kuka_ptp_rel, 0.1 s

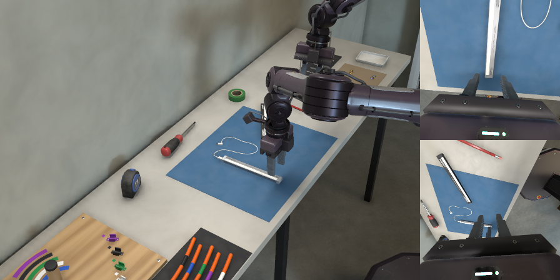R joints 119 18 -123 87 -49 35 60, 543 -10 188, -1 31 -95, -96 -28 -8, 28. L joints 106 40 -125 93 -66 12 -37, 510 236 53, -2 0 -100, 1 -100 0, 48. Torso joints 678. Camera -34 1266 1038, 48 -63 -61, -82 -58 -4

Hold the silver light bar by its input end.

R: PTP_REL {A1 -0.79, A2 -0.86, A3 -1.07, A4 -1.16, A5 3.57, A6 0.35, A7 -8.10}
L: PTP_REL {A1 -0.77, A2 -0.13, A3 -0.27, A4 -0.35, A5 0.72, A6 -0.45, A7 -0.12}
